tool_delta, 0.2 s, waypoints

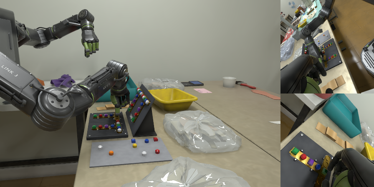R -92 312 926, 8 100 1, -10 0 99, 11, tips 18 29 106, 17 65 108, 6 43 74, -10 41 66, -21 39 59. L -258 101 1159, 0 100 0, -32 0 95, 17, tips 17 -25 106, 17 -70 108, 6 -44 74, -10 -40 66, -21 -39 59. Base. Camera 1098, 0 23 97, 100 0 0

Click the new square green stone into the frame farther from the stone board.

R500499502500500500501t500500500i500500500m500500499r500500499l500500500 L500500500500500500501i500500500m500500500r500500500l500499499 B500500500
